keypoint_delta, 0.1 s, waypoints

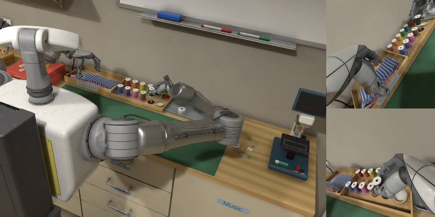R 3 766 1284, -78 54 31, 37 1 93, 23, tips 15 30 134, 25 69 135, 7 70 135, -11 64 131. L -324 733 1368, 11 99 9, -78 14 -61, 77, tips 11 -4 134, 25 -97 135, 6 -98 135, -12 -98 131. Base. Camera 851, 4 56 83, 100 -7 0

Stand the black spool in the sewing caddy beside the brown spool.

R499505502506501512495501485t500509498i499495498m500497499r500501500 L500500501503499501495500497t500499499i500500500m500501500r500501500 B500499500
